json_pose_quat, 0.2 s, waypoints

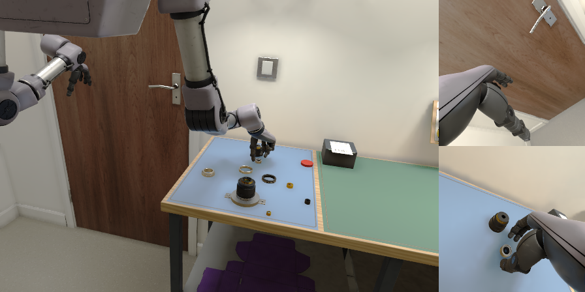R 516 -375 29, 0 0 -100, 86 -50 0, 48, tips 15 14 124, 23 77 126, 5 78 125, -11 40 66, -27 38 59. L 419 353 252, 17 30 -94, -98 -2 -18, 96, tips 15 12 123, 26 -105 124, 5 -106 125, -16 -106 122, -40 -102 103. Base. Camera -592 -474 544, 89 21 -40, 25 -97 5
{"right": {"position": [0.516, -0.375, 0.029], "rotation": [0.002, -0.867, -0.499, -0.001], "gripper": 0.048, "thumb": [0.015, 0.014, 0.124], "index": [0.023, 0.077, 0.126], "middle": [0.005, 0.078, 0.125], "ring": [-0.011, 0.040, 0.066], "little": [-0.027, 0.038, 0.059]}, "left": {"position": [0.419, 0.353, 0.252], "rotation": [0.168, -0.712, 0.680, 0.043], "gripper": 0.096, "thumb": [0.015, 0.012, 0.123], "index": [0.026, -0.105, 0.124], "middle": [0.005, -0.106, 0.125], "ring": [-0.016, -0.106, 0.122], "little": [-0.040, -0.102, 0.103]}, "base": [0.000, 0.000, 0.000]}

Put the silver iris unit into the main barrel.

{"right": {"position": [0.517, -0.375, 0.020], "rotation": [0.001, -0.867, -0.499, -0.001], "gripper": 0.040, "thumb": [0.015, 0.018, 0.124], "index": [0.022, 0.071, 0.126], "middle": [0.005, 0.073, 0.125]}}
